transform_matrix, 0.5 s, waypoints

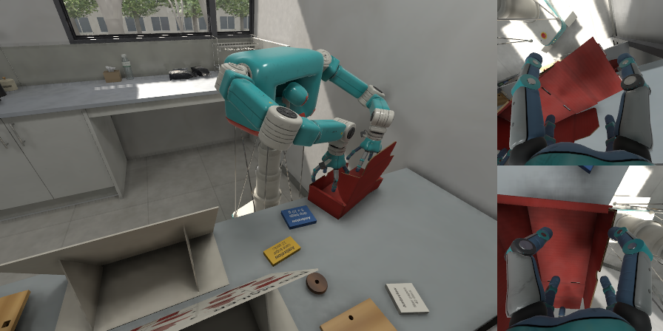R 389 -82 86, 1 0 -100, -73 68 -1, 103, tips 0 -58 123, 59 0 124, 0 58 123, -59 0 124. L 425 157 68, 0 -9 -100, -6 99 -9, 126, tips 0 72 123, 73 0 123, 0 -73 123, -73 0 123. Base. Camera 687 -786 630, -61 56 -57, 68 74 0
right matrix: -0.684 -0.729 0.008 0.389 -0.729 0.684 -0.001 -0.082 -0.004 -0.007 -1.000 0.086; gripper: 0.103; thumb: 0.000 -0.058 0.123; index: 0.059 0.000 0.124; middle: 0.000 0.058 0.123; ring: -0.059 0.000 0.124
left matrix: -0.998 -0.056 0.003 0.425 -0.056 0.994 -0.091 0.157 0.002 -0.091 -0.996 0.068; gripper: 0.126; thumb: 0.000 0.072 0.123; index: 0.073 0.000 0.123; middle: 0.000 -0.073 0.123; ring: -0.073 0.000 0.123
base: 0.000 0.000 0.000

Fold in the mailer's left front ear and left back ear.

right matrix: -0.684 -0.729 0.010 0.389 -0.729 0.684 0.000 -0.082 -0.006 -0.007 -1.000 0.086; gripper: 0.104; thumb: 0.000 -0.059 0.123; index: 0.059 0.000 0.123; middle: 0.000 0.059 0.123
left matrix: -0.999 -0.047 0.004 0.424 -0.047 0.995 -0.091 0.157 0.001 -0.091 -0.996 0.068; thumb: 0.000 0.073 0.123; index: 0.074 0.000 0.123; middle: 0.000 -0.074 0.123; ring: -0.073 0.000 0.122
base: 0.001 0.000 0.000
